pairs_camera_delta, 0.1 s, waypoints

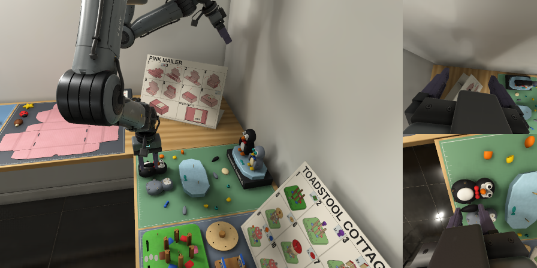R -192 113 957, -4 81 59, 96 -13 25, 39. L 108 -436 1172, 52 64 57, 15 59 -79, 94. Base. Camera 1514, 5 -81 -59

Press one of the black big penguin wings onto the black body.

R: position x=+1 y=-1 z=+0 rotation rx=+0.0 ry=+0.5 rz=+0.3 grip=-38 | L: position x=+0 y=-1 z=+0 | base forward=+0 left=+0 turn_left=+0.0
